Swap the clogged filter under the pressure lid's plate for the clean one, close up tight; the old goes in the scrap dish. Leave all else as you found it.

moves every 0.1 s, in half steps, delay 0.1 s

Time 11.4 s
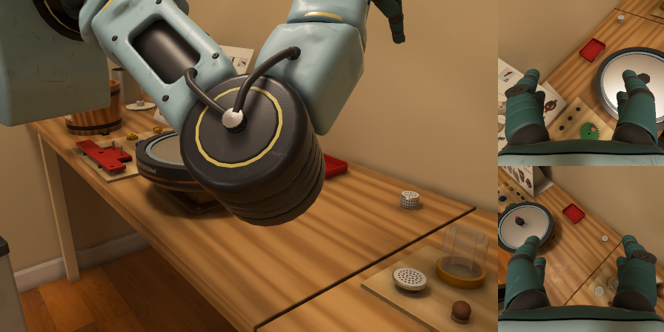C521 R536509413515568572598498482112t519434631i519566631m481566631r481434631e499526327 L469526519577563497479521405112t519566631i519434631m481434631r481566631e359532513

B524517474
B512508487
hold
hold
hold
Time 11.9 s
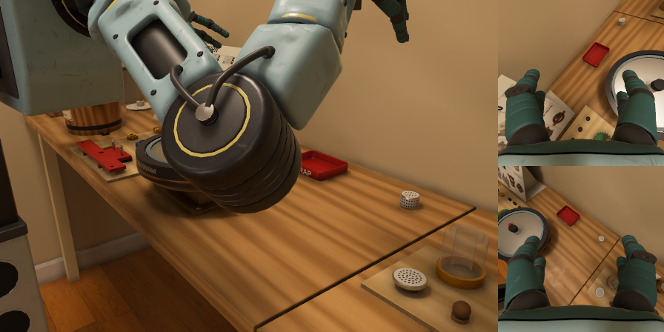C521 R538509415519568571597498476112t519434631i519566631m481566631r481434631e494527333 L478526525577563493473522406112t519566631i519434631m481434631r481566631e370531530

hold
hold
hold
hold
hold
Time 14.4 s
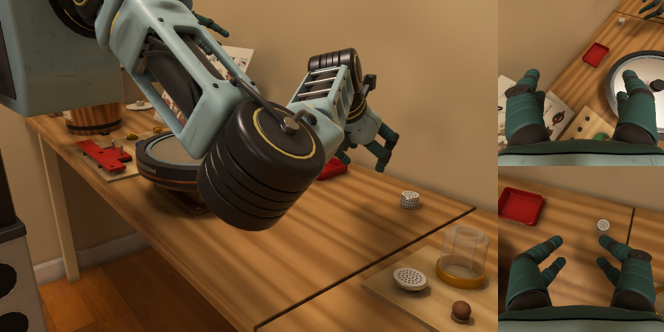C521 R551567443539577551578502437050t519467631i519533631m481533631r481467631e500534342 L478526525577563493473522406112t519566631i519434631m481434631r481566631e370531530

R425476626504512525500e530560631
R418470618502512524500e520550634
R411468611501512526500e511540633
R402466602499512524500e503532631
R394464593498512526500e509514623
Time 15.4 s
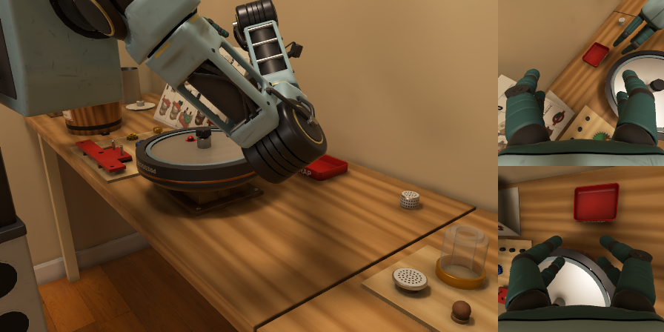C521 R511556484518589542559524423052t519466631i519534631m481534631r481466631e510545392 L478526525577563493474522406112t519566631i519434631m481434631r481566631e370531530

R368470504471518529500e520442594
R373472486465518527500e516440586
R384476469461518523500e511440576
R402486455459518519500e508446560
R420498446458516516500e508452543
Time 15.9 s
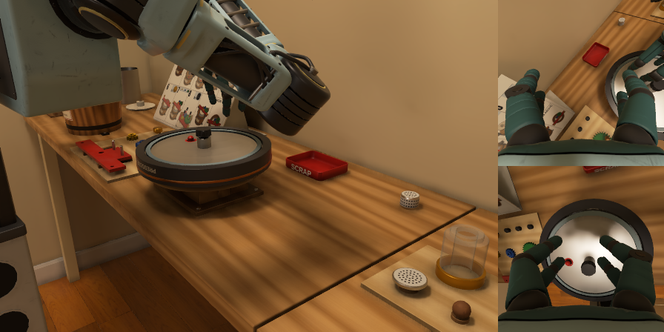C521 R485550483506598520544515412052t519466631i519534631m481534631r481466631e514533411 L478526525577563493473522406112t519566631i519434631m481434631r481566631e370532530

R442512454466514512500e511462526
R459520468476516509500e513466512
R476518482487548508500e524454505
R489510492495588506500e533434499
R496504495499620504500e540412497
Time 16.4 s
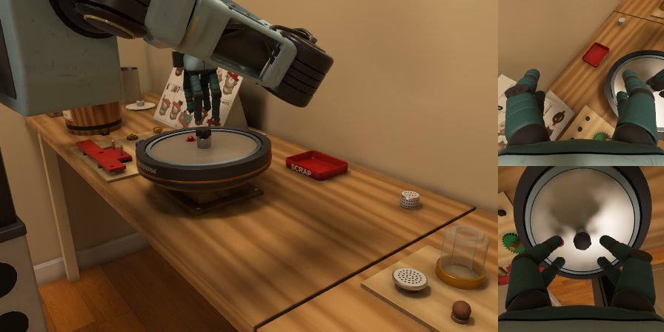C521 R474553476501600500518500402052t519466631i519534631m481534631r481466631e518521418 L478526525577563493473522406112t519566631i519434631m481434631r481566631e370532530

R500500497500626503500e534408498
R501498496502594501500e524428498
R502498497502554501500
hold
hold
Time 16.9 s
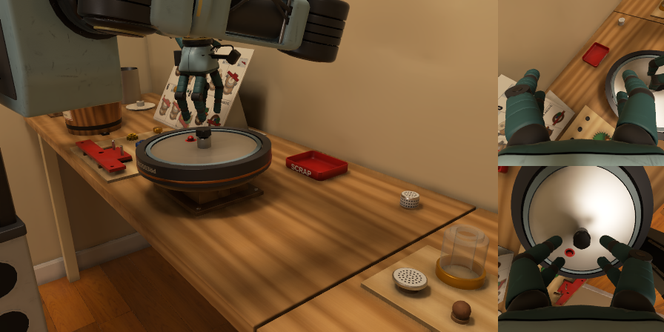C521 R474553476501600500460501409052t519466631i519534631m481534631r481466631e522509417 L478526525577563493473522406112t519566631i519434631m481434631r481566631e370532530

R500500497499502502500
hold
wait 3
R500498497
R499498494
hold
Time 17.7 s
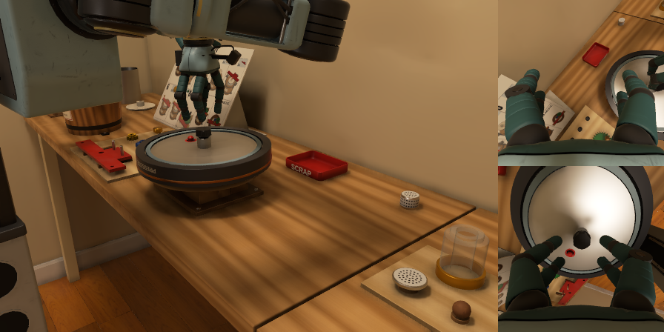C521 R474553476500600500459500409052t519466631i519534631m481534631r481466631e522509417 L478526525577563493473522406112t519566631i519434631m481434631r481566631e370532530

hold
hold
R500504497500516500500t500505500i500495500m500495500r500505500
R500512497500532500500
R501522496501546498500t500505500i500495500m500495500r500505500
R501528496501550498500t500505500i500495500m500495500r500505500
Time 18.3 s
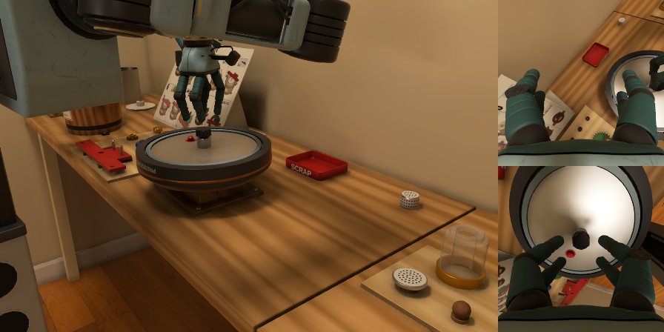C521 R474554476500600500453500412045t519470631i519531631m481531631r481469631e522509417 L478526525577563493473522406112t519566631i519434631m481434631r481566631e370532530

R499530494501550498500t500505500i500495500m500495500r500505500
R499530494500550500500t500505500i500495500m500495500r500505500
R499526494502550501500t500505500i500495500m500495500r500505500
R501520496502550501500t500505500i500495500m500495500r500505500
R500516497502550501500t500505500i500495500m500495500r500505500
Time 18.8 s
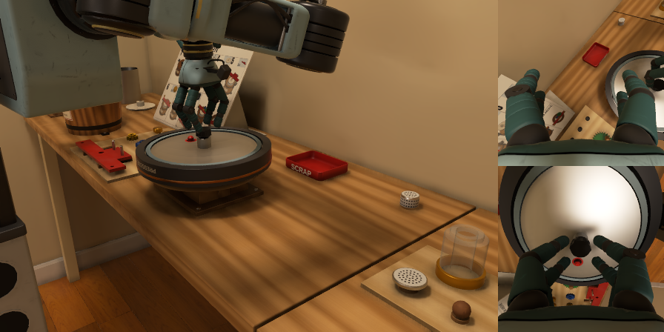C521 R474560475500600500424500434031t519477631i519524631m481524631r481476631e522513416 L478526525577563493473522406112t519566631i519434631m481434631r481566631e370532530

R500512497500550500500t500505500i500495500m500495500r500505500
R500512497500550500500t500505500i500495500m500495500r500505500
R500510497500548500500t500505500i500495500m500495500r500505500
R500508497500534500500t500505500i500495500m500495500r500500499
Rt500505500i500495500m500499500r500499500
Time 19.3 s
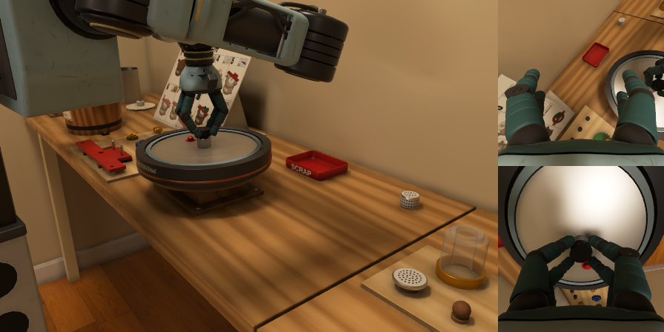C521 R474563475500600500405500468015t519485631i519516631m481518632r481482631e521516415 L478526525577563493473522406112t519566631i519434631m481434631r481566631e370532530

Rt500499500i500495500
Rt500504498i500494498m500492497r500507498
R500500497t500511495i500485493m500480492r500519493
Rt500518491i500476487m500472486r500528487
R500498497500476500500t500512495i500483492m500479491r500521491
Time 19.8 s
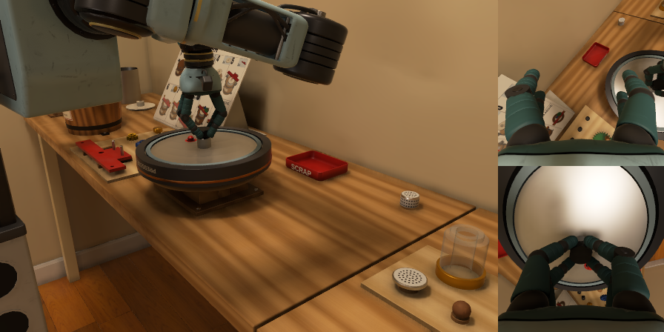C521 R474564475500600500404500473006t519489630i519511630m481515631r481484631e521517415 L478526525577563493473522406112t519566631i519434631m481434631r481566631e370532530

R500498497500430500500i500485492
R500498497500388500500i500484492m500479491r500520491
R500498497501364498500t499511495m500479490r500521490
R500498497501358498500t499513494i500481490m500476488r500524488
R498498496501356498500t499514493i500478488m500474487r500526487
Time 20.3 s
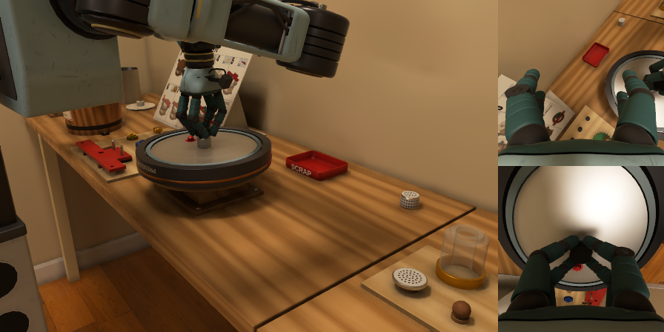C521 R474564475500600500436500423005t519490630i519511630m481514631r481484631e522514415 L478526525577563493473522406112t519566631i519434631m481434631r481566631e370532530

R498498496498354499500t499515493i500477487m500473486r500528486
R498498496498354499500r500528485
R500498497500354500500t498516492i500477486r500526486
R498498496500354500500
R498496496500354500500
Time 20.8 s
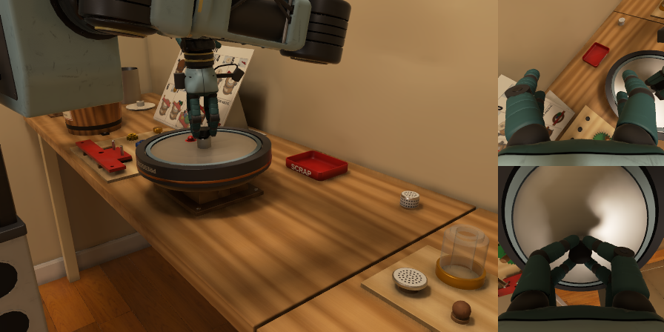C521 R475564475500600500534500406003t520490630i519510630m481512630r481485630e523510416 L478526525577563493473522406112t519566631i519434631m481434631r481566631e370532530

R498496496501354498500
R498496496501354498500
R498498496500354500500
R499496494500354500500
R498496493500354500500
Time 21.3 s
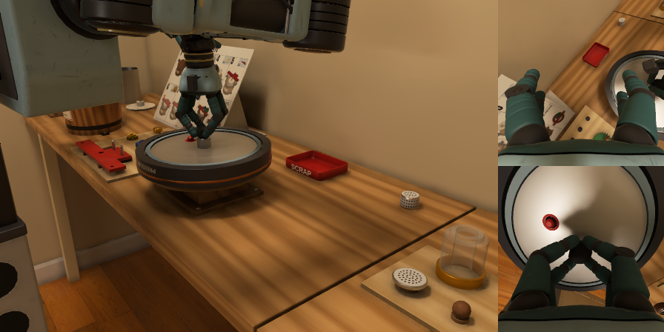C521 R475564475500600500598500482003t520491629i519510630m481512630r481485630e523506417 L478526525577563493473521406112t519566631i519434631m481434631r481566631e370532530

R498496493500354500500
R498498493500354500500
R499498494500354500500
R500498493500356500500
R500496493500356500500
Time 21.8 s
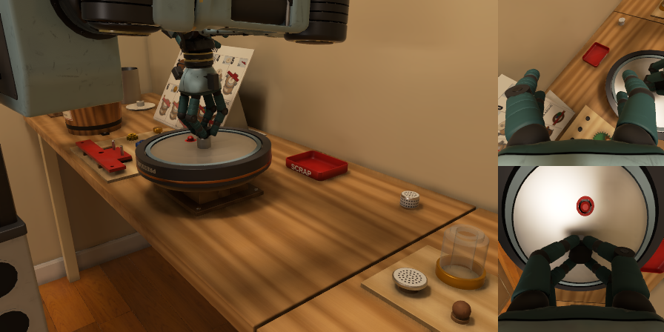C521 R474564476500600500566500575003t520491629i519510630m481512630r481486630e524503417 L478526525577563493473521406112t519566631i519434631m481434631r481566631e370532530

R500496493500354500500
R500496493500354500500
R500498493500354500500
R502498494500380500500
R502498494500424500500
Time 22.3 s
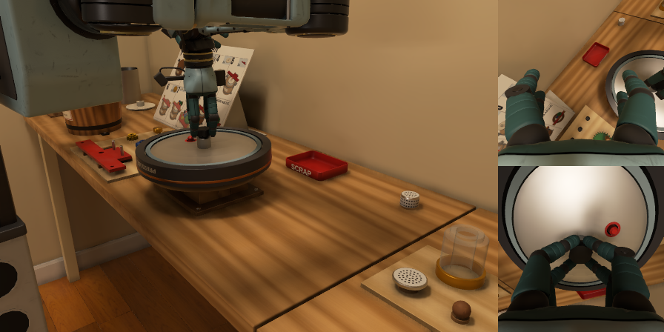C521 R474564475500600501469499595003t520491629i519511630m481512630r481486630e524501417 L477526525577563493473521406112t519566631i519434631m481434631r481566631e370532530

hold
hold
R502498494498498499500
hold
hold
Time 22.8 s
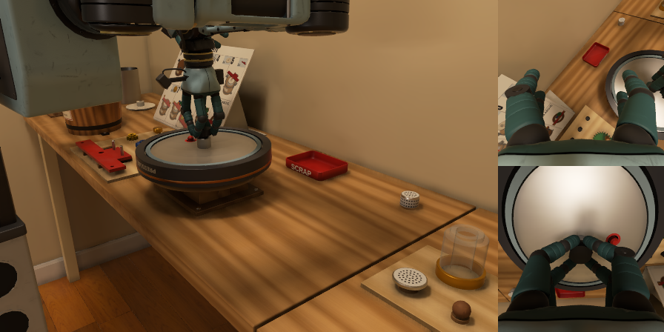C521 R474564475500600500447500585003t520491629i519511630m481512630r481486630e524500417 L477526525577563493473521406112t519566631i519434631m481434631r481566631e370532530

R502498494500504500500t499514493i500477487m500475486r500525487
R502498494500512500500t499508496i500484492m500482491r500518492
R502498494500528500500t499496500i500500498m500498498r500503498
R502498494500548500500t499487502i500511501m500509501r500492501
R501498496500580500500t499486501i500512501m500510500r500491501
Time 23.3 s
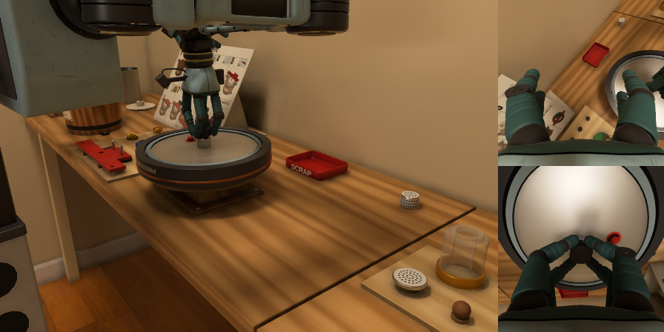C521 R474564475500600500454500589008t520489629i519513630m481515631r481485630e524500417 L478526525577563493473522406112t519566631i519434631m481434631r481566631e370532530

R501498496500610500500t499487501i500512501m500509500r500491501
R501498498500630500500t499495501i500509501m500506500r500495501
R500498500500638500500t499500500i500502500m500501500r500499500
R498498499500640500500i500499500
R500500497502640501500
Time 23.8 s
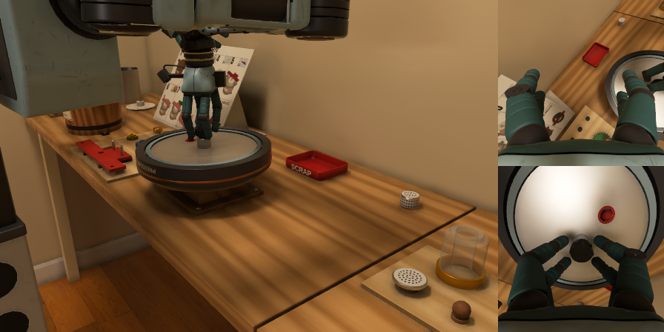C521 R475563475500600500533500595033t518476631i519525631m481524631r481476631e524502417 L478526525577563493473522406112t519566631i519434631m481434631r481566631e370532530

R500500497502640501500i500498500
R500500497502640501500
R500500497500640500500
R500498497500640500500
R500498497500640500500
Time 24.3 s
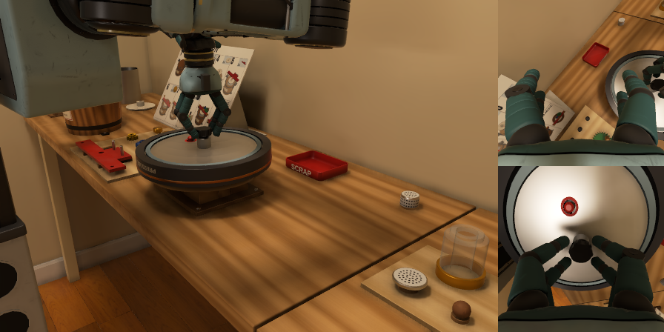C521 R474563475500600500597500523030t518477631i519523631m481524631r481477631e524505416 L478526525577563493473522406112t519566631i519434631m481434631r481566631e370532530

R500500497500640500500
R500500497500640500500
R500500497500640500500
R500500497500640500500
R500498497500640500500
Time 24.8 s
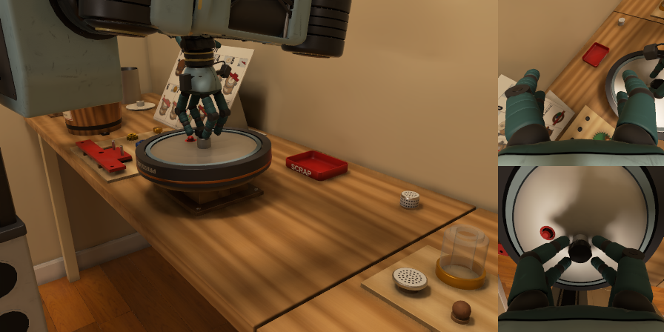C521 R474563475500600500565500424030t518477631i519523631m481524631r481477631e523509416 L478526525577563493473522406112t519566631i519434631m481434631r481566631e370532530

R500498497500640500500
R500500497500640500500
R500500497500640500500
R500500497500640500500
R500500497500640500500
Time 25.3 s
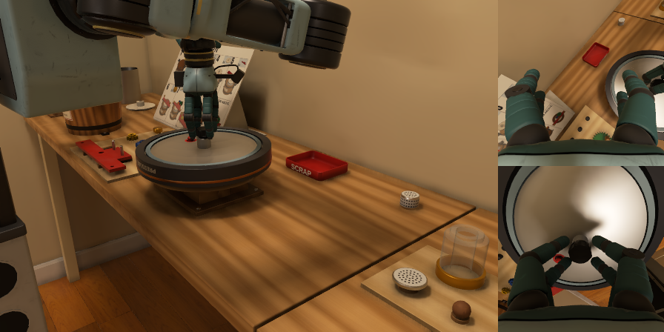C521 R474563475500600500480500402030t518477631i519523631m481524631r481477631e523511416 L478526525577563493473522406112t519566631i519434631m481434631r481566631e370532530

R500498497500640500500
R500498497500640500500
R500498497500640500500
R498500499500640500500
R500500497500640500500
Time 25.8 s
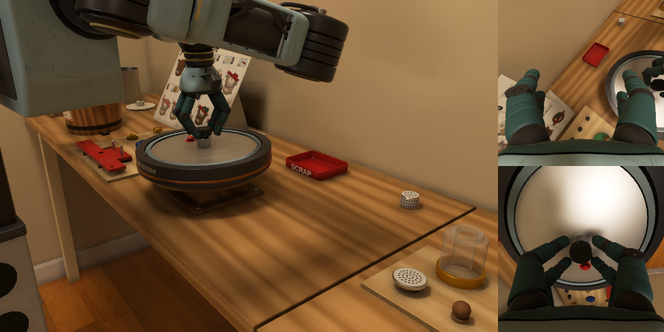C521 R475563475500600500407500464030t518477631i519523631m481524631r481477631e522516415 L478526525577563493473522406112t519566631i519434631m481434631r481566631e370532530

R500500497500640500500
R500500497500632500500
R500500497500594500500
R500500497500552500500
hold
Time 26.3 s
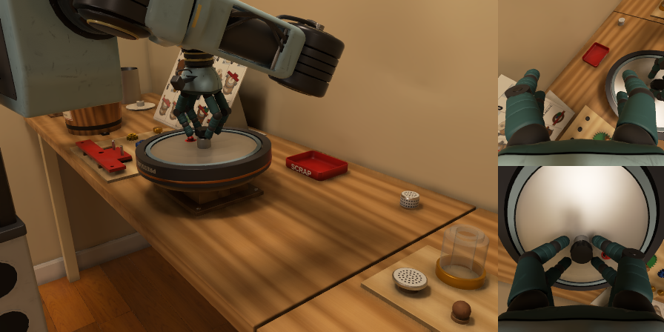C521 R474563475500600500413500549030t518477631i519523631m481524631r481477631e520521415 L478526525577563493473522406112t519566631i519434631m481434631r481566631e370532530

hold
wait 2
R500498497500496500500t500504500i500496500m500496500r500504500
R498498499500492500500
R498498499500488500500t500504500i500495500m500496500r500504500
R500498497501486498500t500504500i500496500m500496500r500504500
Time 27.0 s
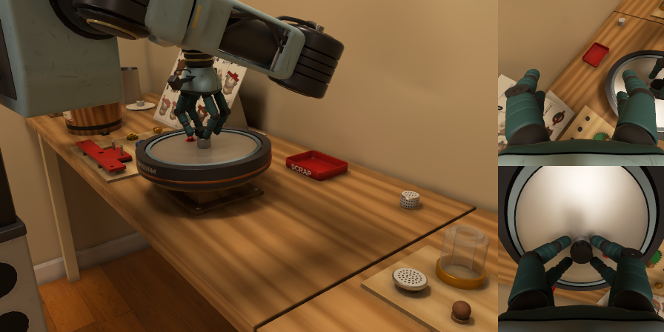C521 R474563475500600500414500551025t518479631i519521631m481521631r481479631e520521415 L478526525577563493473522406112t519566631i519434631m481434631r481566631e370532530

R500498497501472498500t500504500i500496500m500496500r500504500
R500500497500454500500t500504500i500496500m500496500r500504500
R500500497500422500500t500504500i500496500m500501500r500504500
R500500497500392500500t500504500i500495500r500499500
R500498497500372500500t500501500i500496499m500496499r500505499
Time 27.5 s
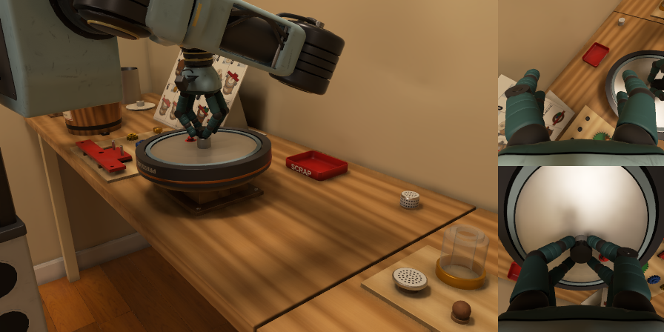C521 R474563475500600500404500528014t518485631i519516631m481517631r481483631e520519415 L478526525577563493473522406112t519566631i519434631m481434631r481566631e370532530

R500500497500364500500t500505497i500489495m500486495r500512495
R500500497500362500500t500509495i500482491m500479492r500520491
R500498497500362500500t500510496i500482492r500521491
R500498497500360500500i500484493
R500498497500360500500i500486494
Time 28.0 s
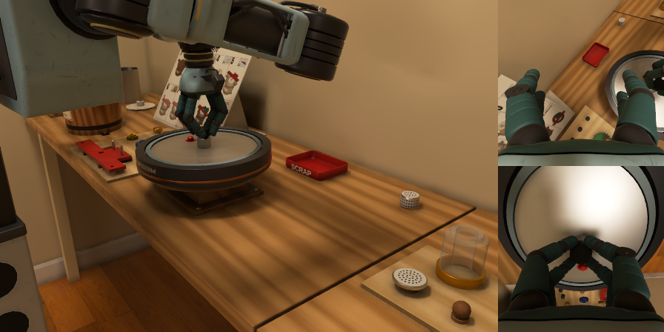C521 R474563475500600500421500439008t519488629i519512630m481514630r481484631e522515415 L478526525577563493473522406112t519566631i519434631m481434631r481566631e370532530

R500498497500362500500
R500498497500362500500
R498498496501362498500
R498498496501360498500
R498498496501360498500
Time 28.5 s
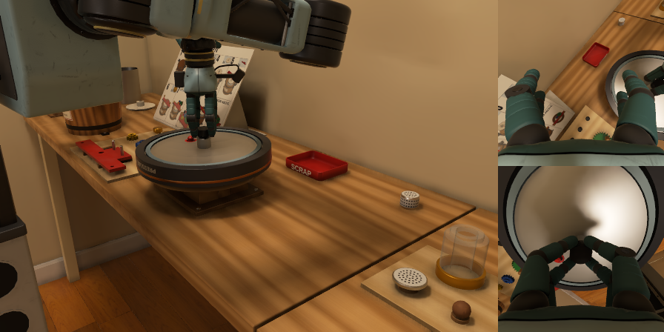C521 R475563475500600500508500400007t519488630i519512630m481514630r481484631e523511416 L478526525577563493473522406112t519566631i519434631m481434631r481566631e370532530

R498498496500360500500
R498498496500362500500
R499498494500362500500
R499498494500362500500
R499498494500362500500
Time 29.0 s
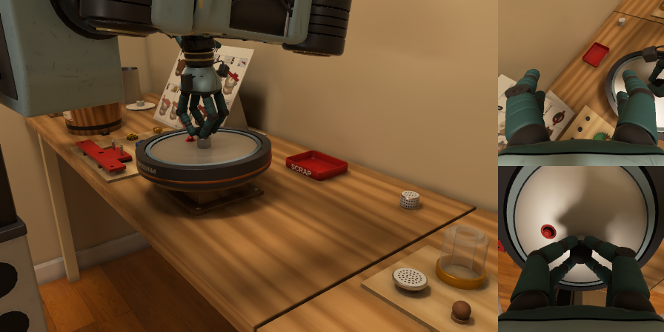C521 R475563475500600500588500452007t519488630i519512630m481514630r481485631e523507416 L478526525577563493473521406112t519566631i519434631m481434631r481566631e370532530

R499498494501360498500
R499498494501360498500
R500498493501360498500
R500498493498362499500
R500498493498362499500
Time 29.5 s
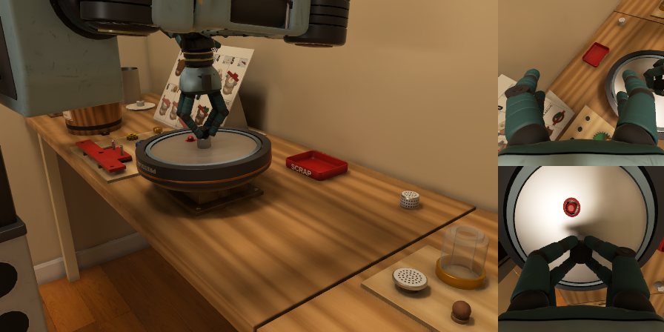C521 R474563475500600501588500548008t519488630i519512630m481514630r481485631e524504417 L477526525577563493473522406112t519566631i519434631m481434631r481566631e370532530

R502498494500362500500t499507497i501485493r501520491
R502498494500362500500
R502498494500362500500
R502498494500360500500
R501498496500368500500
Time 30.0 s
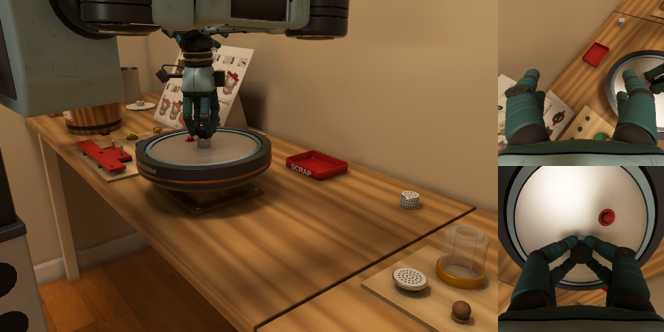C521 R474563475500600500509500600007t519489630i519512630m481514630r481485631e524502417 L477526525577563493473522406112t519566631i519434631m481434631r481566631e370532530

R502498497500404500500
hold
hold
hold
hold
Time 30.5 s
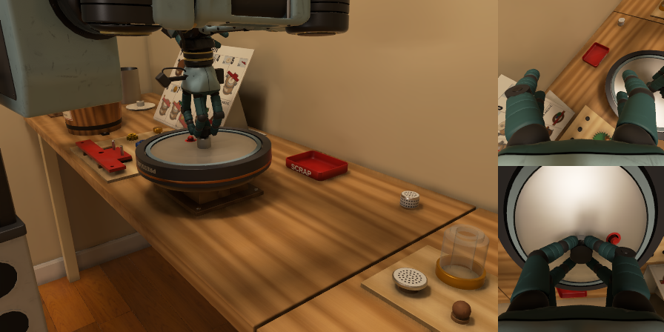C521 R474563475500600500449500586007t519489630i519512630m481514631r481485631e524500417 L478526525577563493473522406112t519566631i519434631m481434631r481566631e370532530

hold
R502498497500504500500t500504499i501492497m501491497r501510496
R502498497500512500500t500501500i500499500m500501500r500499500
R502498497500528500500t500498500i500502500m500502500r500498500
R502500497500548500500t500496500i500504500m500503500r500496500
R502500497500580500500t500492500i500508500m500506500r500493500
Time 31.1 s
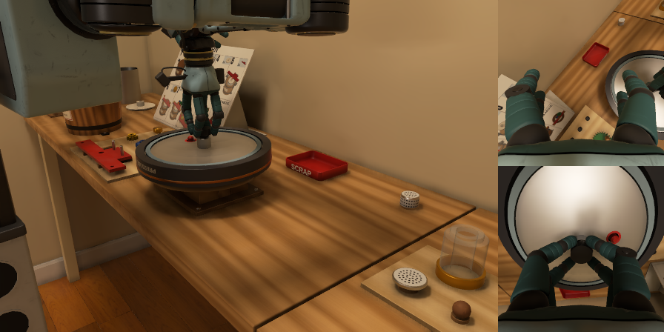C521 R474563475500600500456500590012t519487630i519515631m481518631r481483631e524500417 L477526525577563493473522406112t519566631i519434631m481434631r481566631e370532530

R501500498500610500500t500490501i500509500m500507500r500493500
R500498497500630500500t500493501i500508500m500504500r500496500
R500498497500638500500i500503500
R498498496500638500500
R500500497500640500500i500499500
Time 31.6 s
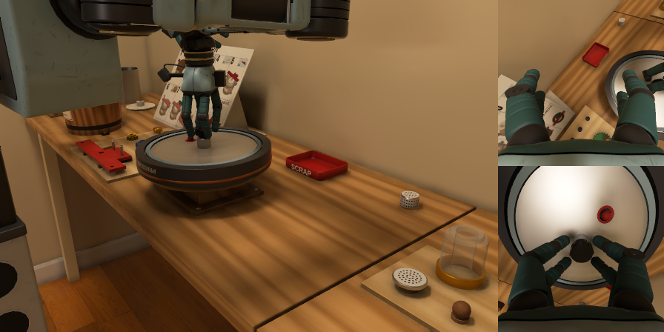C521 R474563475500600500534500594031t519477631i519524631m481524631r481477631e524502417 L478526525577563493473522406112t519566631i519434631m481434631r481566631e370532530

R500500497500640500500
R500500497501640498500
R500498497501640498500
R500498497500640500500
R500498497502640501500
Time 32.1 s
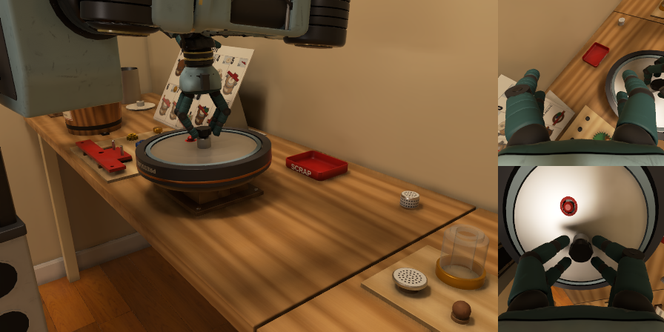C521 R474563475500600500598500522030t519477631i519523631m481524631r481477631e523505417 L478526525577563493473522406112t519566631i519434631m481434631r481566631e370532530

R500500497502638501500
R500500497500638500500
R500500497500640500500
R500500497500640500500
R500500497500640500500e498508499
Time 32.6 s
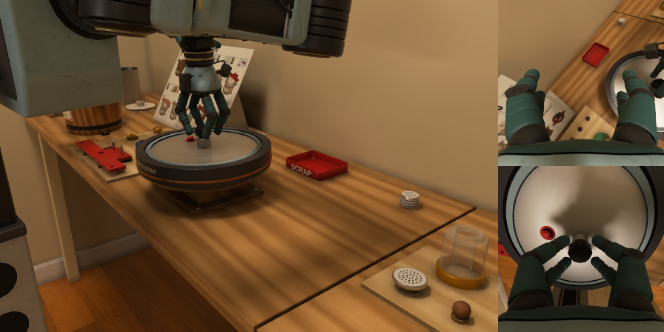C521 R474563475500600500571500430030t519477631i519523631m481524631r481477631e523508416 L478526525577563493473522406112t519566631i519434631m481434631r481566631e370532530

R500498497500640500500
R500500497500640500500
R500500497500640500500
R500500497500638500500
R500498497500638500500
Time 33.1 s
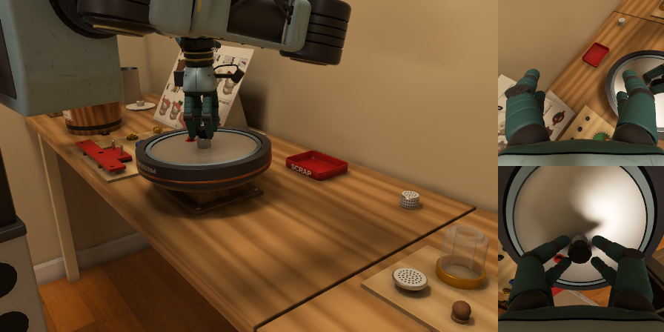C521 R474563475500600500479500402030t519477631i519523631m481524631r481477631e523510416 L478526525577563493473522406112t519566631i519434631m481434631r481566631e370531530

R500498497500638500500
R498498499500640500500
R498500499500640500500
R500500497500640500500
R500500497500640500500
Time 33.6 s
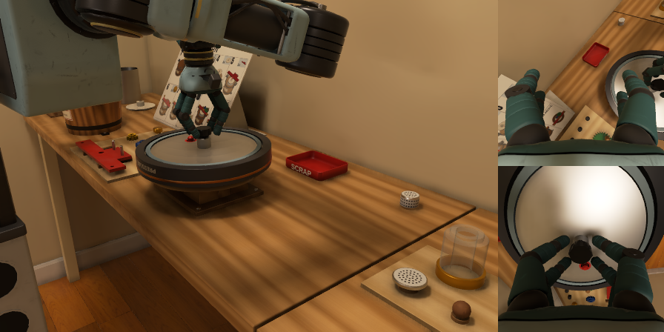C521 R474563475500600500407500464030t519477631i519523631m481524631r481477631e522514415 L478526525577563493473522406112t519566631i519434631m481434631r481566631e370531530

R500500497500640500500
R500500497502632501500
R500498497500594500500
R500498497500552500500
hold
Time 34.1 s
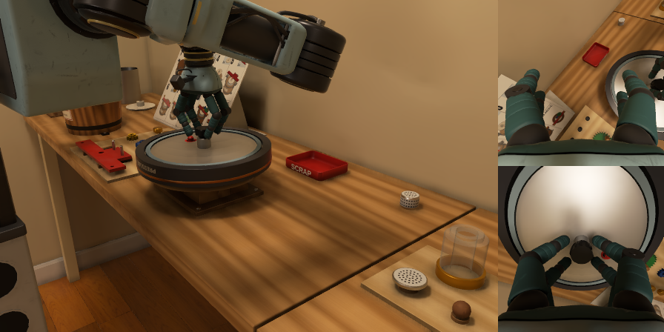C521 R474563475500600500414500551030t519477631i519523631m481524631r481477631e520519415 L478526525577563493473522406112t519566631i519434631m481434631r481566631e370531530

hold
R500500497
hold
R500500497500498500500t500505500i500495500m500495500r500504500
R500500497500494500500
R500500497500490500500t500505500i500495500m500495500r500504500
R500500497502488501500t500505500i500495500m500495500r500504500
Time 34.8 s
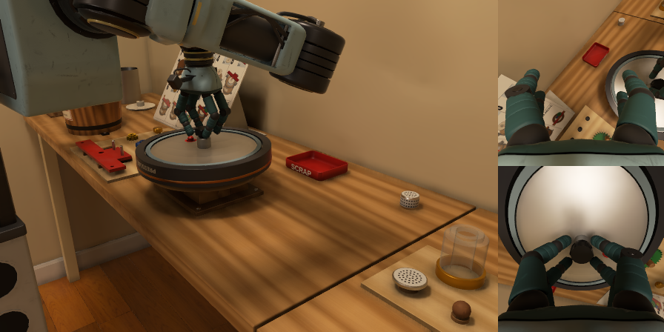C521 R474563475500600500414500551022t519481631i519519631m481520631r481480631e520519415 L478526525577563493473522406112t519566631i519434631m481434631r481566631e370531530

R500500497502480501500t499505500i500495500m500495500r500504500
R500500497501464498500t499505500i500495500m500500499r500504500
R500500497501438498500t500505500i500501500m500501500r500504500
R500498497500406500500t500502499i500496498m500494498r500504499
R500498497500380500500t500506497i500488495m500485495r500511496
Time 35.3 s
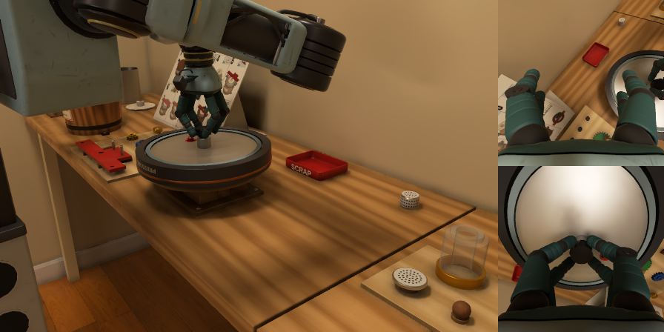C521 R474563475501600500406500534013t519487631i519516631m481518631r481483631e520518415 L478526525577563493473522406112t519566631i519434631m481434631r481566631e370531530

R500498497500366500500t500508496i500484494m500483494r500514494
R500498497501362498500t500509496i500485494m500482493r500516493
R500498497500362500500t500510496i500484493m500482493r500517493
R500498497500362500500i500484493m500482492
R500496497500362500500t499510496
